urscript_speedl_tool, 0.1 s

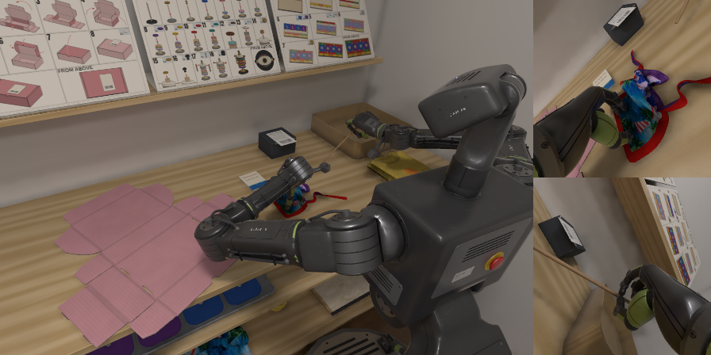R 349 576 1171, -14 63 77, -67 -63 39, 0, tips 20 36 107, 21 52 108, 7 45 63, -10 42 56, -22 42 51. L 72 700 873, 0 100 1, 41 1 -91, 40, tips 14 -19 124, 24 -74 126, 6 -74 125, -10 -40 66, -22 -39 60. Base. Camera 1466, 1 57 82, 100 -2 0

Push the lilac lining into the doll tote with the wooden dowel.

speedl(in_tool([0.000, 0.000, 0.000, 0.00, 0.00, 0.00]), a=5) # right
rq_move(255) # right
set_thumb([0.000, 0.000, 0.000]) # right
set_index([0.000, 0.000, 0.000]) # right
set_middle([0.000, 0.000, 0.000]) # right
set_ring([0.000, 0.000, 0.000]) # right
set_little([0.000, 0.000, 0.000]) # right
speedl(in_tool([0.005, 0.004, 0.002, 0.00, 0.00, 0.00]), a=5) # left
rq_move(178) # left
set_thumb([0.000, 0.000, 0.000]) # left
set_index([0.000, 0.010, 0.000]) # left
set_middle([0.000, 0.009, -0.004]) # left
set_ring([0.000, 0.000, 0.000]) # left
set_little([0.000, 0.000, 0.000]) # left
set_base([0.000, 0.000, 0.00])
